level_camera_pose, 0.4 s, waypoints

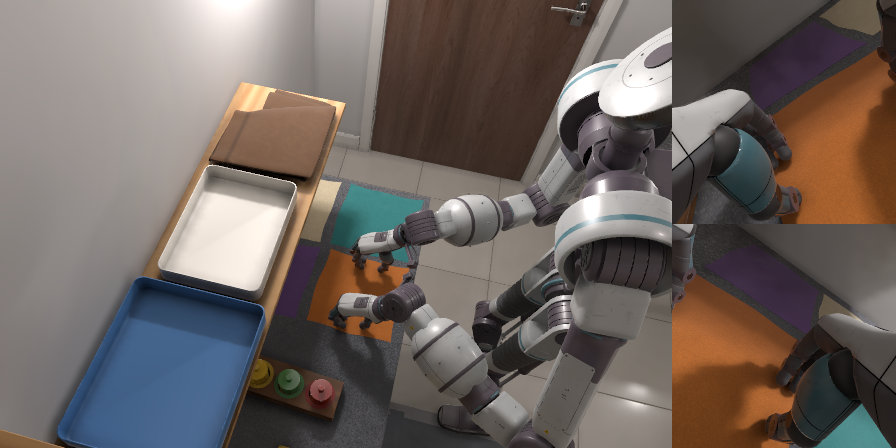R 159 1500 912, -3 100 1, -96 -3 27, 38, tips 21 23 153, 29 82 155, 6 82 154. L 104 1500 727, -3 100 1, 96 3 -26, 35, tips 21 -27 153, 30 -84 154, 6 -81 155. Base. Camera 1522, 3 82 58, 100 -4 0
R540875478497600501404497527038t500500500i500500500m500500500 L526875432497600501596503474035t500500500i500500500m500500500 B500500500

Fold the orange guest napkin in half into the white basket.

R539876478497600501404496527027t500503500i500492500m500492500 L526875432496600501596504474019t500490500i500506501m500509500
